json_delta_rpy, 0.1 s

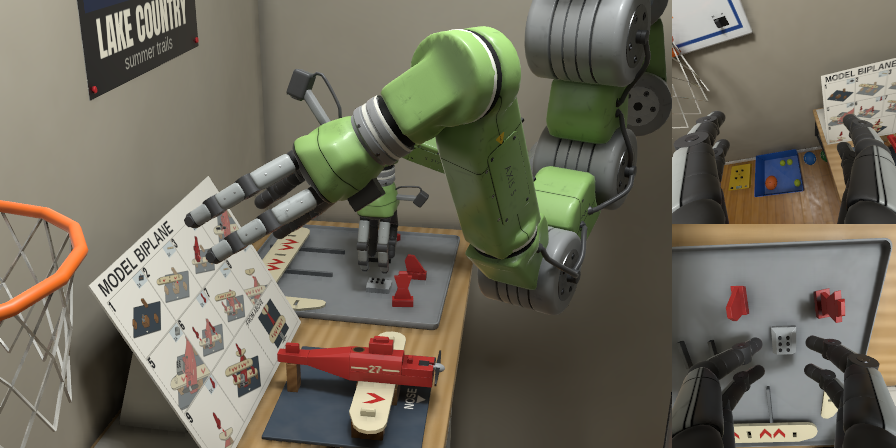R 466 -137 68, 0 0 -100, -18 98 0, 48, tips 18 -31 147, 18 32 147, -18 32 146, -18 -32 146. L 339 545 411, 79 21 -58, 8 -97 -24, 126, tips 18 74 147, 18 -74 147, -18 -74 147, -18 74 147. Base. Camera -54 1204 715, 38 -85 -37, -91 -40 -2

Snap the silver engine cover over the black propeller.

{"right": {"position": {"x": -0.4, "y": 0.0, "z": -9.3}}, "left": {"position": {"x": -0.3, "y": -0.2, "z": 0.2}}}
